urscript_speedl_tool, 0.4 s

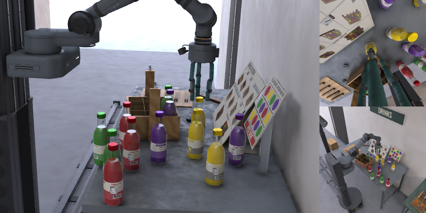R 163 476 1590, -1 100 0, 9 1 -100, 50. Base. Camera 660, 1 31 95, 100 -3 0

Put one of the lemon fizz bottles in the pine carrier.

speedl(in_tool([0.009, -0.002, 0.049, 0.00, 0.00, 0.00]), a=5)
rq_move(156)
set_base([0.000, 0.000, 0.000])
